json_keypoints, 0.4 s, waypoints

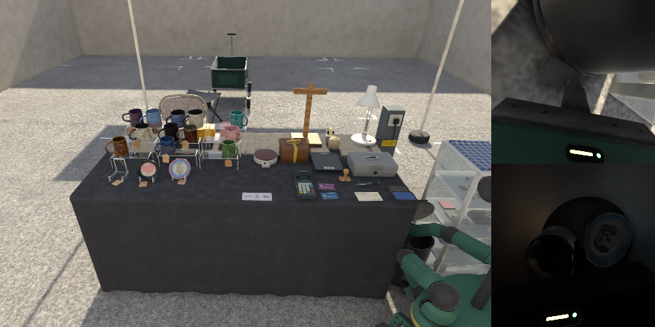R 624 -202 101, 4 -2 -100, -34 -94 1, 8. L 435 -176 31, 40 -47 -79, -8 -87 48, 0. Base. Camera -477 1239 1743, 82 -27 -51, -31 -95 0
{"right": {"points": [619.5, -199.9, 221.2, 628.8, -189.4, 101.3, 619.5, -215.4, 101.4]}, "left": {"points": [386.5, -119.8, 125.5, 434.0, -184.8, 36.0, 435.7, -167.3, 26.4]}, "base": [0.0, 0.0, 0.000]}

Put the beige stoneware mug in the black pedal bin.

{"right": {"points": [619.6, -197.6, 213.6, 629.2, -183.3, 93.7, 617.9, -214.9, 93.7]}, "left": {"points": [386.5, -120.1, 122.2, 433.6, -185.1, 32.4, 435.3, -167.2, 22.7]}, "base": [0.0, 0.1, 0.000]}
